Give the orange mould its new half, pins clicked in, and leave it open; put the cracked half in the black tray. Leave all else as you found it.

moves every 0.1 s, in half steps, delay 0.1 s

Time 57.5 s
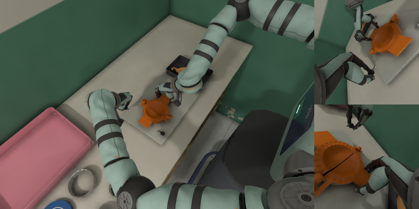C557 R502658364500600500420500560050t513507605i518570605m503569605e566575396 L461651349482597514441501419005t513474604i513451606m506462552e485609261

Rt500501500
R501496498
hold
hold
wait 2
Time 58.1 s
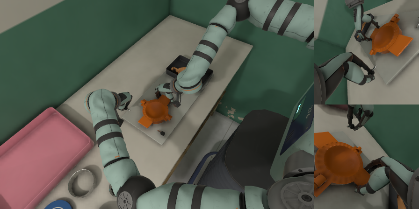C557 R502658363500600500420500560051t512506605i518570605m503570605e565574394 L461651349482597514441501419005t513474604i513451606m506462552e485608261

hold
Rt500499500i500499500m500499500
Ri500501500m500501500
Rt500498500i500502500m500502500
Rt500497500i500503500m500503500
Rt500497500i500504500m500504500
Ri500504500m500504500
hold
R500486500i500502500m500502500
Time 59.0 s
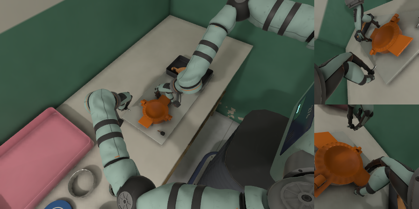C557 R502658363500600500420500560057t512503605i518574605m503574605e565574394 L460651349482597514441501419005t513474604i513451606m506462552e485608261

R501466498
R501462498500496500500t500505500i500494500m500494500
R499478494500486500500t500511500i500489500m500488500
R496492492502476501500t500512500i500489500m500488500
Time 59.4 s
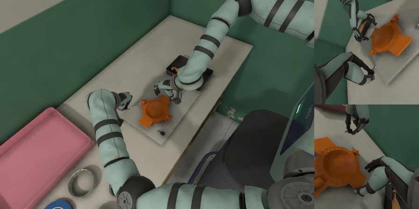C557 R502653363500600500419500559058t512504605i518574605m503574605e565571395 L460651349482597514441501419005t513474604i513451606m506462552e485608261

R493498489502468501500t500511500i500488500m500488500
R494498488500464500500t500510500i500489500
R494498488500464500500t500509500i500494500
R493496487500464503500t500503500i500494500m500495500
